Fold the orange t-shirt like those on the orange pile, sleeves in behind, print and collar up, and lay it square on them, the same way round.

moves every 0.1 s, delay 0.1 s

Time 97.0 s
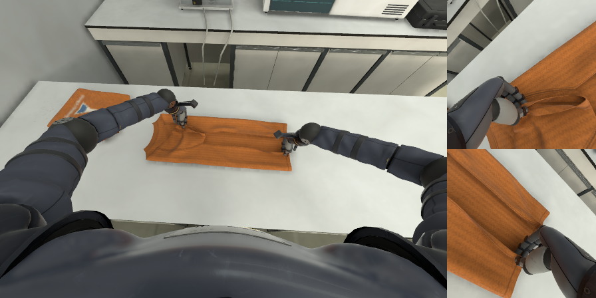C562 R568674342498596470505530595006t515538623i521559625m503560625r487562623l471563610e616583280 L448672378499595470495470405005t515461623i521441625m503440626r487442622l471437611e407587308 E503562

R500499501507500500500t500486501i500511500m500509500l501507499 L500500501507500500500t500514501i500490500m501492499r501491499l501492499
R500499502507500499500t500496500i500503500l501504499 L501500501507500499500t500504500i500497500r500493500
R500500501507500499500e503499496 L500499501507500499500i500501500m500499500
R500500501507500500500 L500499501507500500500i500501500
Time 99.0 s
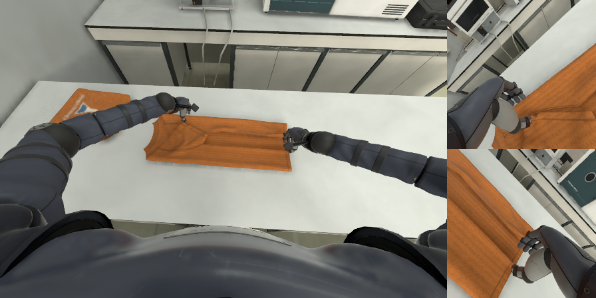C562 R569662344500600500485500599036t515521624i521572625m504572625r488572622l472575609e624578270 L454660383499600501484500401036t515479624i521428625m504428625r487427622l472425610e398586302 E503562

R501493498500489500500 L517491501501509502500
R502493497500489500500 L519492499500509502500
R501493497500489500500 L520492499500509502500
R502494495499489500500 L522494498501509502500
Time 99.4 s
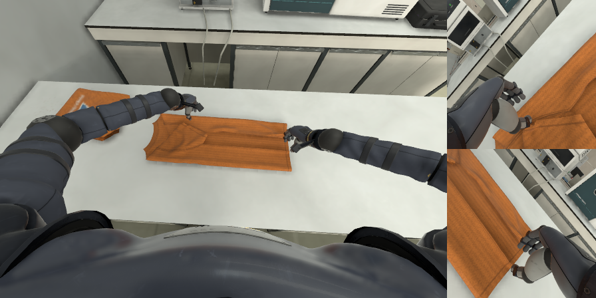C562 R570659343500600500469500595036t515521624i521572625m504572625r488572622l472575609e626573269 L461656383496600502470501404036t515479624i521428625m504428625r487427622l472425610e400583306 E503562

R502495495500489501500 L524494497501509501500
R502496494500489501500 L524494496501509501500
R502496493500490500500 L525495496501509502500
R502497493500490500500 L525497495500509502500
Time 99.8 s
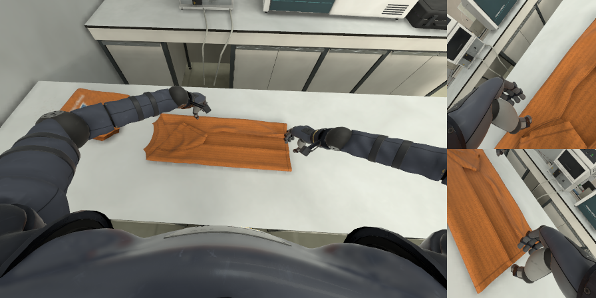C562 R570657341500600500456500590036t515521624i521572625m504572625r488572622l472575609e628569268 L470654382495600504459501409036t515479624i521428625m504428625r487427622l472425610e404583308 E503562

R501498493499490500500 L525498495500508501500
R502498493499491500500e502488503 L524498495501507501500e512498507
R502499494500492500500e501489503 L523498494501506501500
R501499494500493500500 L520499494500506501500
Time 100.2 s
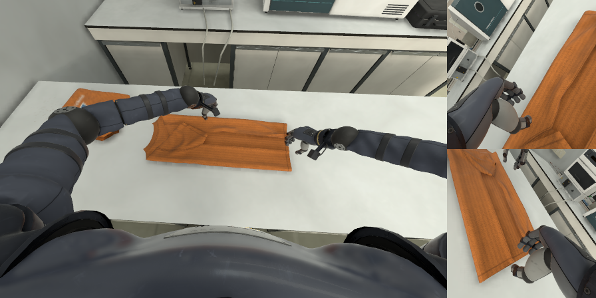C562 R571656338500600500442500582036t515521624i521572625m504572625r488572622l472575609e629564269 L482653380492600506447501415036t515479624i521428625m504428625r487427622l472425610e409582311 E503562

R501500494500495500500 L518500495500505501500
R501500496500497500500 L510499498
R500500499 L503499499
hold
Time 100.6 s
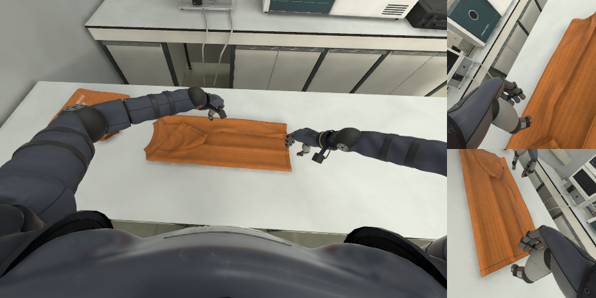C562 R572656336500600500437500578036t515521624i521572625m504572625r488572622l472575609e629562269 L488653379491599506443500418036t515479624i521428625m504428625r487427622l472425610e413583313 E503562

hold
hold
hold
hold
hold
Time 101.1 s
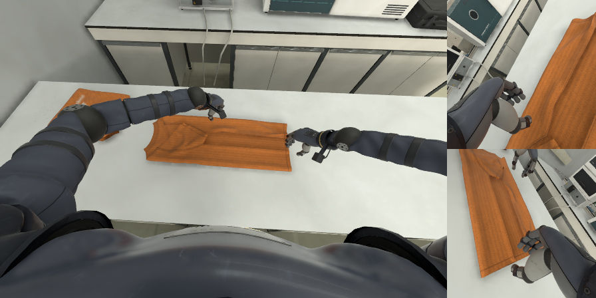C562 R572656336500600500437500578036t515521624i521572625m504572625r488572622l472575609e630562269 L488653378492599506443500418036t515479624i521428625m504428625r487427622l472425610e413583313 E503562

Re501501499 Le499501501
Re502502498 Le498503501
R500499499e502503497 L500499500e498504501
Re502504497 Le498504501
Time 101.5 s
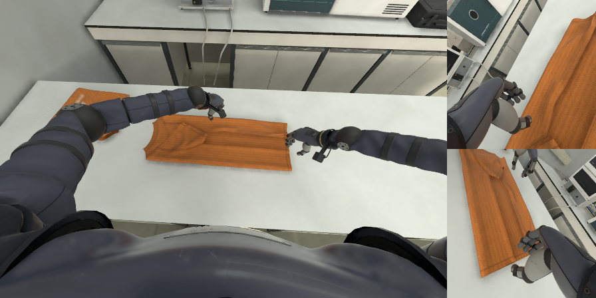C562 R572655336500600500437500578036t515521624i521572625m504572625r488572622l472575609e630561269 L488651378492599506443500418036t515479624i521428625m504428625r487427622l472425610e413582313 E503562

Re502505497 Le498505502
Re502506497 Le497506502
Re502507496 Le497506502
Re502508495 Le497507502
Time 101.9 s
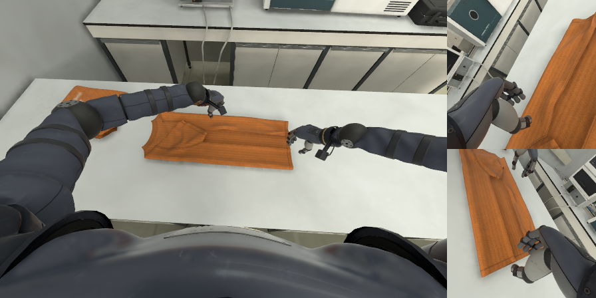C562 R572650336500600500437500578036t515521624i521572625m504572625r488572622l472575609e631559267 L488647378492599506443500418036t515479624i521428625m504428625r487427622l472425610e412580314 E503562

Re503509495 Le497508502
Re503510494 Le496509502
R500499500e503512494 Le497509502
Re503513494 Le497510502
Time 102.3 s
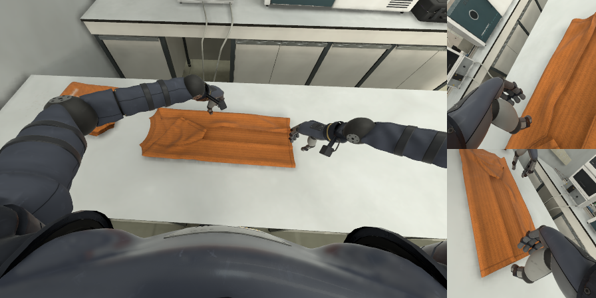C562 R572644336500600500437500578036t515521624i521572625m504572625r488572622l472575609e632556265 L488640378491599506443500418036t515479624i521428625m504428625r487427622l472425610e410576315 E503562

Re503513494 Le497510502
Re503514494 Le497511502
Re502515494 Le497511502
Re502515494 Le497511502
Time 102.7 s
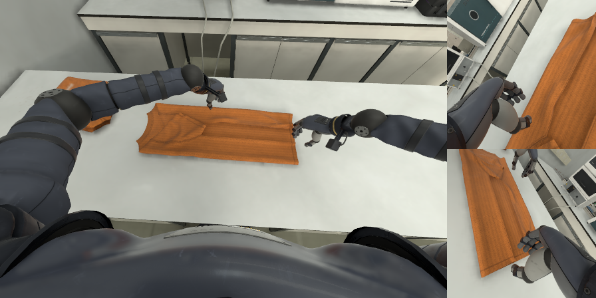C562 R571635336500600500437500578036t515521624i521572625m504572625r488572622l472575609e633553262 L488632378492599506443500418036t515479624i521428625m504428625r487427622l472425610e409573316 E503562

Re502515494 Le498511502
Re502515494 Le498510502
Re502515495 L500499500e498510502
Re501516495 Le498511502
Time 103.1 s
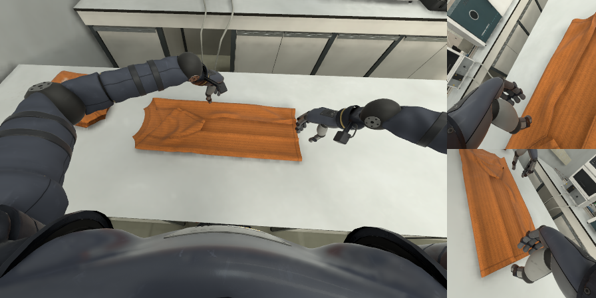C562 R572628336500600500437500578036t515521624i521572625m504572625r488572622l472575609e634552259 L488624379492599506443500418036t515479624i521428625m504428625r487427622l472425610e408570316 E503562

R499500500e501517495 Le499511502
Re501516496 Le499510502
Re501516496 Le499510502
Re501517496 Le499511502
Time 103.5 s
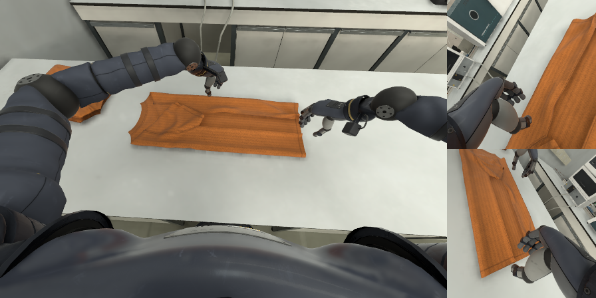C562 R571618336500600500437500578036t515521624i521572625m504572625r488572622l472575609e635549257 L488614379492599506443500418036t515479624i521428625m504428625r487427622l472425610e407564317 E503562

Re501518496 Le499512502
Re501518497 Le500512502
Re501518497 L500500500e500512502
Re500519498 Le500512502
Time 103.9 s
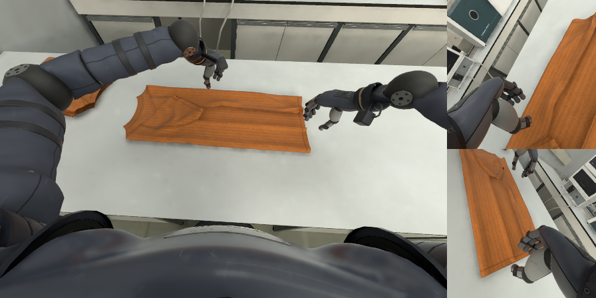C562 R571608336500600500437500578036t515521624i521572625m504572625r488572622l472575609e635547256 L488604379492599506443500418036t515479624i521428625m504428625r487427622l472425610e407560318 E503562

R500500500e500519498 Le500512502
Re500519499 Le501511502
Re500517499 Le501510501
Re500514500 Le501509501
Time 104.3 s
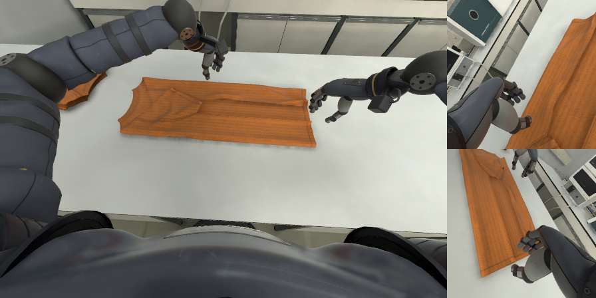C562 R572598336500600500437500578036t515521624i521572625m504572625r488572622l472575609e635545255 L488594379492599506443500418036t515479624i521428625m504428625r487427622l472425610e407555319 E503562

Re500512500 Le501508501
Re500512500 Le501508501
Re500511500 L500500500e501507501
R500501500e500510500 Le501506501
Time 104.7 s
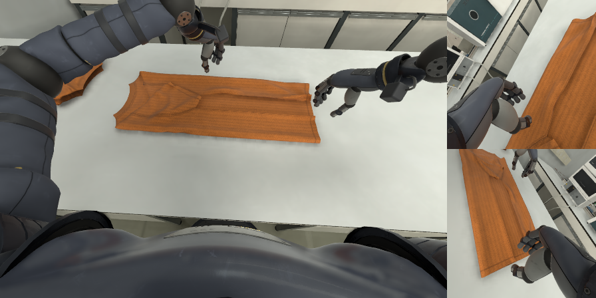C562 R571592336500600500437500578036t515521624i521572625m504572625r488572622l472575609e635546255 L488589379492599506443500418036t515479624i521428625m504428625r487427622l472425610e407553319 E503562

Re500508500
hold
Re500505501 L500501500e500504500
Re500505501 Le500505501
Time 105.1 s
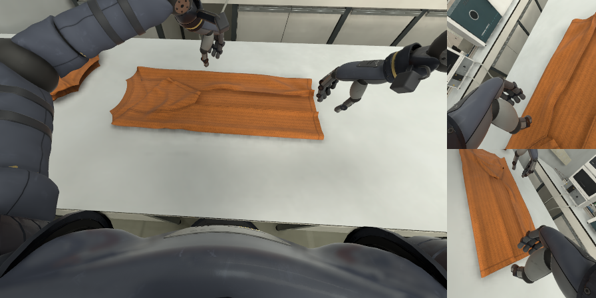C562 R571587336500600500437500578036t515521624i521572625m504572625r488572622l472575609e635543255 L488583378492599506443500418036t515479624i521428625m504428625r487427622l472425610e407549319 E503562

hold
L500500500
hold
hold
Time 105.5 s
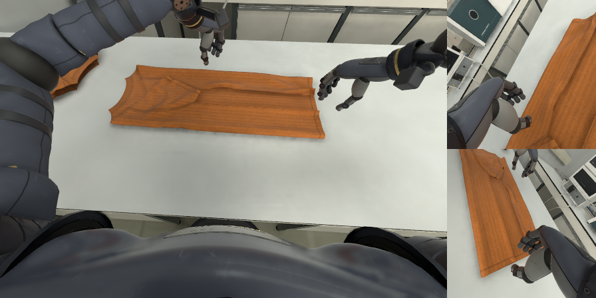C562 R571586336500600500437500578036t515521624i521572625m504572625r488572622l472575609e635543255 L488582378492599506443500418036t515479624i521428625m504428625r487427622l472425610e408549320 E503562

R499501500
R498501501 L501500500 B500500497
R497500502500499501500 L503500500500501500500 B500500494
R497500502 L507500500 B500500490
R496500503500499500500 L509500500500502500500 B500500486
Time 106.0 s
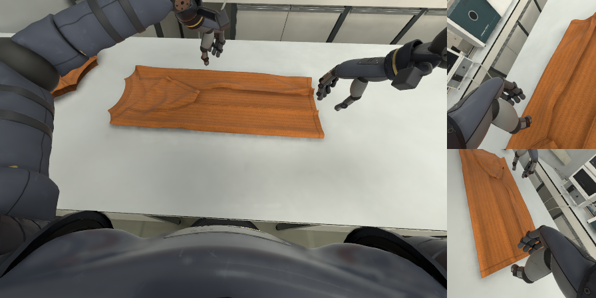C562 R571586337500600500437500577036t515521624i521572625m504572625r488572622l472575609e635543255 L489582378492599506443500418036t515479624i521428625m504428625r487427622l472425610e408549320 E503562

R494500504500498500500 L509500500 B500500483
R492500505500498500500 L507500500500501500500 B500500481
R489500507500497500500 L506500500500501500500 B500500480
R486500508500496500500 L505500500 B500500479
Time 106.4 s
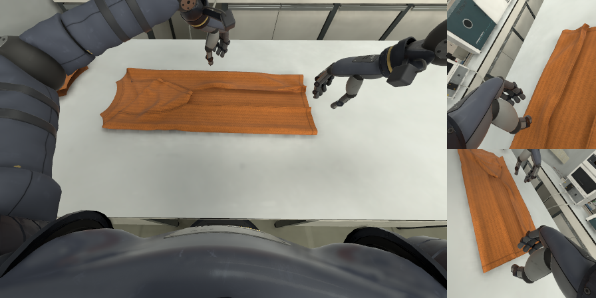C562 R568586338500600500435500576036t515521624i521572625m504572625r488572622l472575609e634543259 L492582379492599506441500419036t515479624i521428625m504428625r487427622l472425610e411549321 E503562

R485500508500496500500 L503500500500501500500 B500500478
R485500509500497500500 L502500500 B500500478
R484500509500496500500 B500500479
R483500509500496500500 L500500500 B500500480
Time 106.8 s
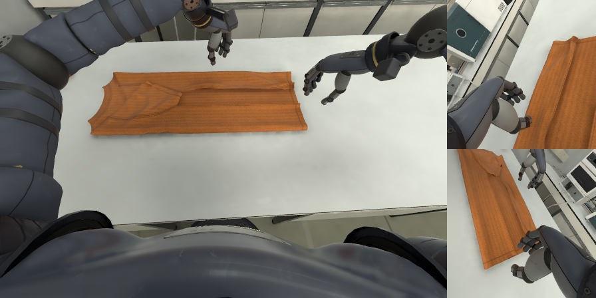C562 R562586342500600500431500572036t515521624i521572625m504572625r488572622l472575609e632542266 L494582379492599506440500420036t515479624i521428625m504428625r487427622l472425610e412549321 E503562

R483500508501496500500 L498500500 B500500482
R484500507501497500500 L496500500 B500500484
R486500506500497500500 L495500500500499500500 B500500487
R488500505500497500500 L493500500 B500500490
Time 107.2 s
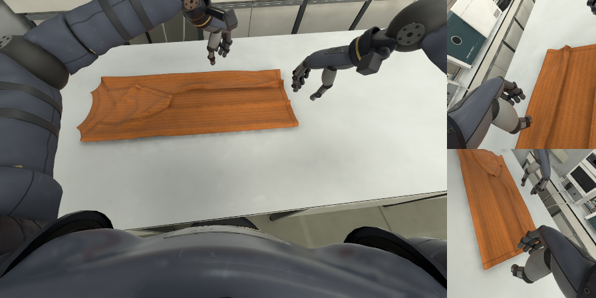C562 R555586346500600500427500568036t515521624i521572625m504572625r488572622l472575609e629541273 L493582379492599506440500420036t515479624i521428625m504428625r487427622l472425610e412549321 E503562

R489500505500497500500 L492500500500498500500 B500500494
R491500504500498500500 L491500499
R492500503500499500500 L492500499500498500500
R494499502500499500500 L493500499
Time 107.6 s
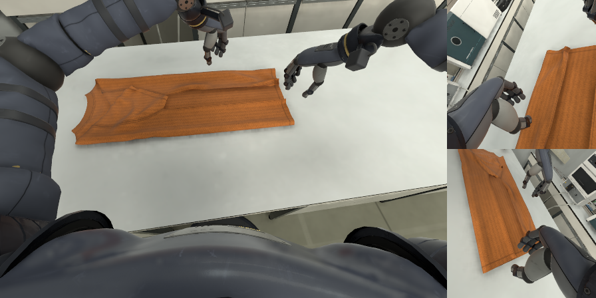C562 R550586348500600500424500565036t515521624i521572625m504572625r488572622l472575609e626541278 L490582379491599506442500419036t515479624i521428625m504428625r487427622l472425610e409550320 E503562

R497499501 L495500499
R499500500 L498500500
hold
hold
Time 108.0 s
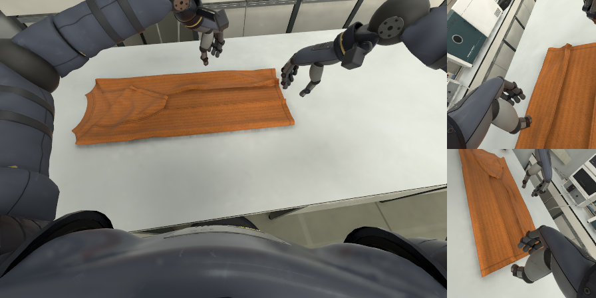C562 R549586348500600500423500564036t515521624i521572625m504572625r488572622l472575609e626541279 L488582379491599506443500418036t515479624i521428625m504428625r487427622l472425610e408550320 E503562

hold
R500500499500498500500 L507500500500502500500
R500500498500496500500 L516500501501505501500
R500500498500494500500 L522501502501506501500
R501501498500493500500 L524501503502507501500
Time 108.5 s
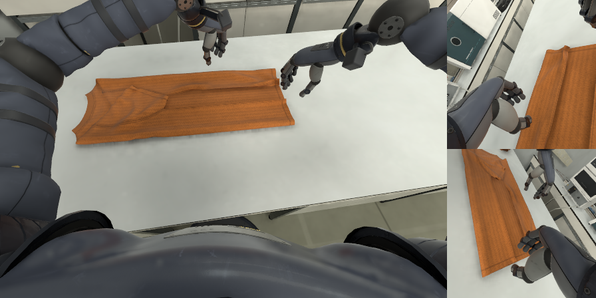C562 R549586348500600500422500562036t515521624i521572625m504572625r488572622l472575609e626541279 L491582379491599507440500420036t515479624i521428625m504428625r487427622l472425610e411550321 E503562

R500502497500492500500 L526502503502508501500
R500502497500492500500 L528503503502508502500
R500503497500492500500 L530503502502509502500
R500504496500491500500 L531503503502510501500
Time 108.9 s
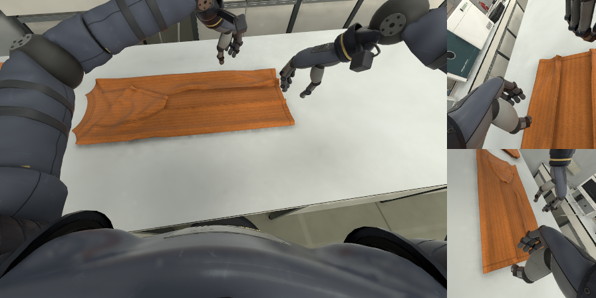C562 R549587347500600500415500553036t515521624i521572625m504572625r488572622l472575609e626542280 L502583380490599510431500427036t515479624i521428625m504428625r487427622l472425610e419550324 E503562

R500505496500490500500 L531505504502510501500
R499505497500490500500 L531506504502510502500e526499504
R499505497500490500500 L531506504502510502500e526498503
R500505496500490500500 L531506504502510501500
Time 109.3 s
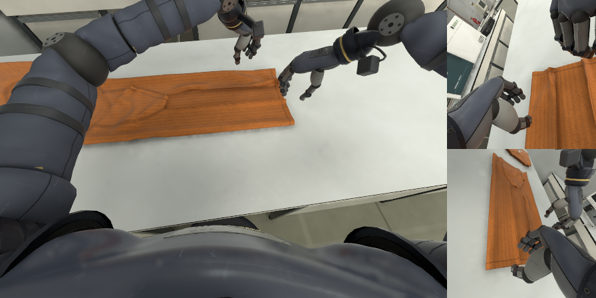C562 R548589345500600500408500540036t515521624i521572625m504572625r488572622l472575609e625544280 L516585382489598514421500438036t515479624i521428625m504428625r487427622l472425610e431550326 E503562

R500506496500491500500e499503502 L530507504502509501500
R500506497500491500500e499501502 L528508505501507500500
R500508496500491500500e498502503 L526512505501506500500
R500509496499491500500e499504502 L524514504501506500500
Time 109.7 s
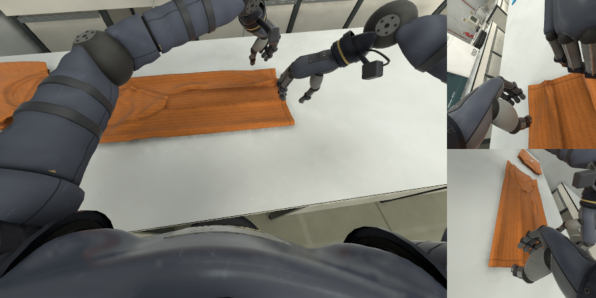C562 R548591344500600500404500529036t515521624i521572625m504572625r488572622l472575609e625545281 L527588384489598517414499449036t515479624i521428625m504428625r487427622l472425610e443551327 E503562

R500509497500492500500e499504502 L522514504500505499500
R500509498500493500500 L520513504500504499500e521503497
R499509498500494500500 L517512503501504500500e519496498
R499508498500495500500 L514510502501504500500e516496498
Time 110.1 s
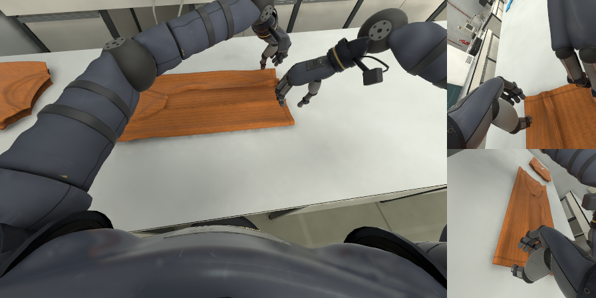C562 R549595343500600500401500515036t515521624i521572625m504572625r488572622l472575609e624547282 L539594386491598518410500456036t515479624i521428625m504428625r487427622l472425610e454553326 E503562

L508505502e508497498
Le502500499
R500500500
hold
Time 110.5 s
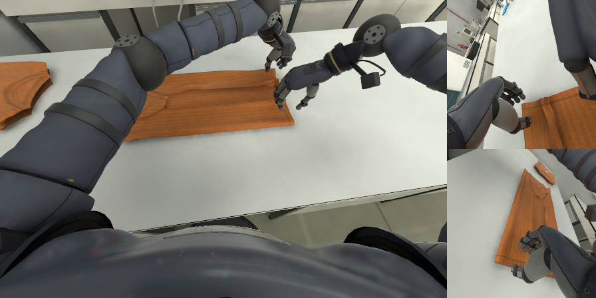C562 R548597342500600500401500510036t515521624i521572625m504572625r488572622l472575609e623548283 L543597387492598519409500459036t515479624i521428625m504428625r487427622l472425610e458552325 E503562

hold
R500502499500500501500 L500502501
R500505499500499501500 L501505501499500501500
R500507500500499502500 L501507501499501501500
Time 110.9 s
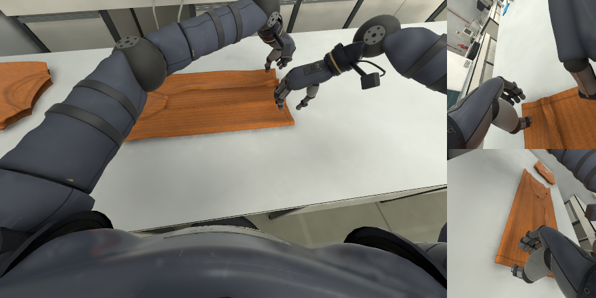C562 R548598342500600500401500510036t515521624i521572625m504572625r488572622l472575609e624548283 L543598387492598519409500459036t515479624i521428625m504428625r487427622l472425610e458552325 E503562

R500508500500499502500 L502508502
R501509500500499502500 L501509503499501501500
R500509500500499502500 L501509502
R500509499500499503500 L502509501499501501500
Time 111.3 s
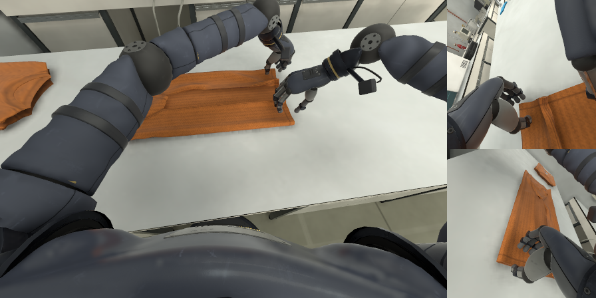C562 R549601342497600500400497509036t515521624i521572625m504572625r488572622l472575609e624550282 L543601388491598518408498461036t515479624i521428625m504428625r487427622l472425610e461554324 E503562

R500508499 L502508502
R501507500500499502500 L501506502499501500500
R501506500 L501505501
R500503500 L500504501
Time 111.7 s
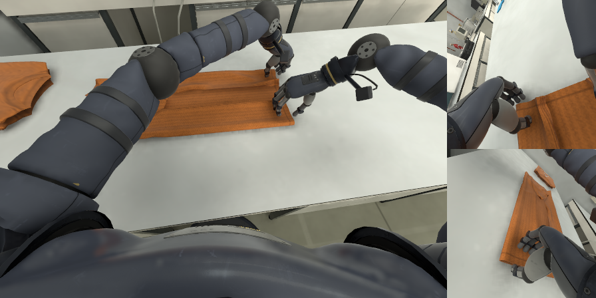C562 R549605342494600500400494507036t515521624i521572625m504572625r488572622l472575609e624552282 L544605389490598516408497462036t515479624i521428625m504428625r487427622l472425610e464555323 E503562

L500501500500500501500
hold
L500499500500500500500
hold
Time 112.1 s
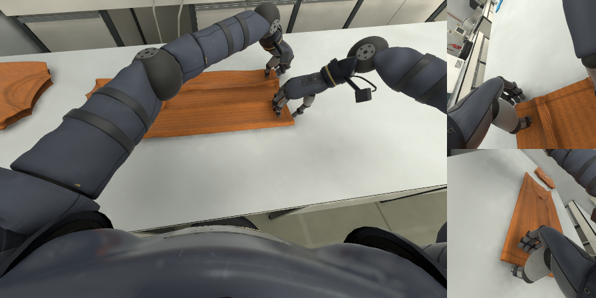C562 R549606342493600500400493507036t515521624i521572625m504572625r488572622l472575609e624553282 L544605389489598516408496462036t515479624i521428625m504428625r487427622l472425610e466556323 E503562

hold
R500501500 L500501500
R500502500 L500502500
R500503500 L500503500
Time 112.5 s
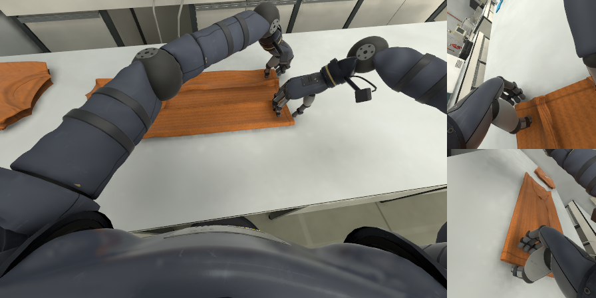C562 R549606342493600500400493507036t515521624i521572625m504572625r488572622l472575609e624553282 L544605389490598516408496462036t515479624i521428625m504428625r487427622l472425610e466556323 E503562

hold
R499502500 L499502500
hold
Rm501500500
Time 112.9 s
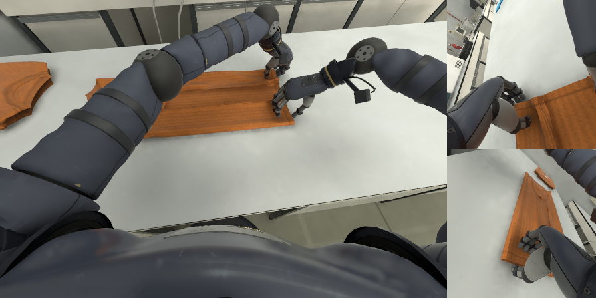C562 R549606342493600500400493507036t515521624i521572625m504572625r488572622l472575609e624553282 L544606389490598516408496462036t515479624i521428625m504428625r487427622l472425610e466556323 E503562

R500503500 L500502501t500499500
Rt500501500 L500503501
R500502500i500500501
hold
R500503500m500500501
Rt500501500 Li500500501
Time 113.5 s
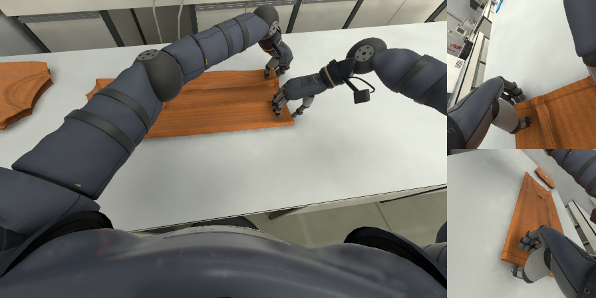C562 R549606342493600500400493507035t515521624i521571626m504572625r488572622l472575609e624553282 L544606389490598516408497462036t515479624i521428625m504428625r487427622l472425610e466557323 E503562

hold
L499503501t501499500
Rm499500500
Rt500502500i500497499m499498500r500498500l500498500 Lt501498500i500503500m500501500r500503500l500501500
R499503500t500505500i500493499m500495500r500495500l500495500 L498503501t500495500i500507500m500505500r500506500l500504500
R498503500i500494500r500495500l500494500 L497503500
R497502501m500495500r500495500l500495500 L496503499t500495500i500507499m500505500r500506500l500505500
